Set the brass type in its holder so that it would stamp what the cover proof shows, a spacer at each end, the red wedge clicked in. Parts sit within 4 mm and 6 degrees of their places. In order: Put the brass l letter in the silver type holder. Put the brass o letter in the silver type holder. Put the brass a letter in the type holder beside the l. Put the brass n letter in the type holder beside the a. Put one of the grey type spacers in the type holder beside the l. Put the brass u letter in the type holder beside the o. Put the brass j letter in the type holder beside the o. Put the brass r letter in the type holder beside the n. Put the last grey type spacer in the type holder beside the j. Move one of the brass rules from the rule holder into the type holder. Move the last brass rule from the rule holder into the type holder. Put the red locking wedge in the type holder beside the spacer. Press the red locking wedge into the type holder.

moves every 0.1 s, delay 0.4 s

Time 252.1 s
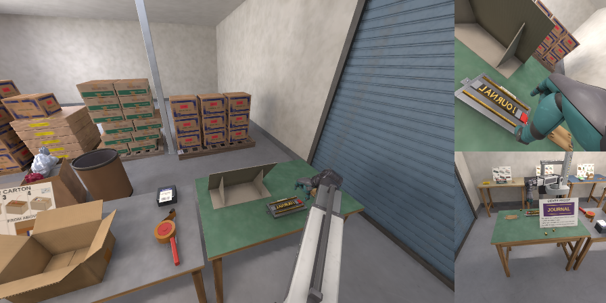C531 R607660403500600500472500596043t515505622i515589622m506537586r491531578l482532570e604612357

done
